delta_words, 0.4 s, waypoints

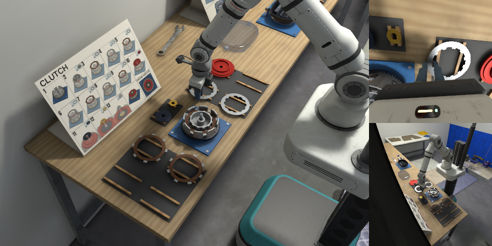R 77 1097 1040, -1 100 1, 39 0 92, 16. Base. Camera 1118, 1 77 63, 100 -2 0

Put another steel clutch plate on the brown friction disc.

R left 1 up 55 near 14 ccw 1 close 16 B500500500
